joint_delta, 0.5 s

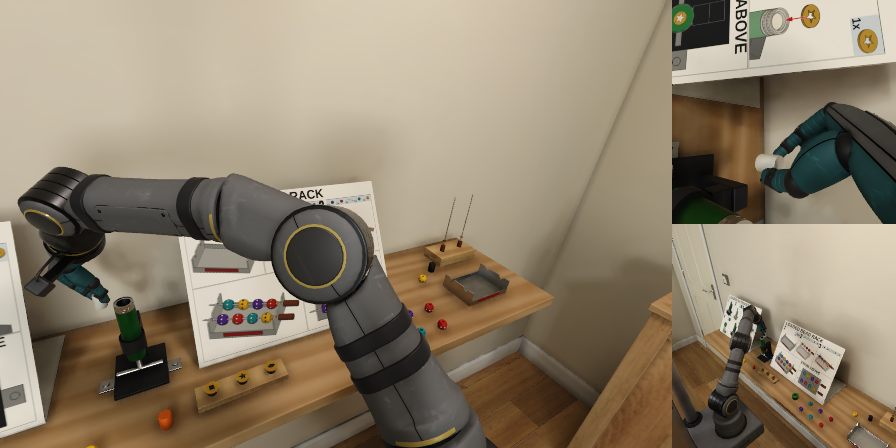R joints -13 37 40 67 -45 59 10, 529 308 147, 9 -33 -94, 76 63 -15, 6, tips 13 25 104, 13 51 105, 5 37 55. Torso joints 482. Base. Camera -19 202 516, 77 -46 -44, -48 -87 7

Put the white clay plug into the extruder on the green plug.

R620334540637596497447494t501510497i502491497m500500499 B500500500
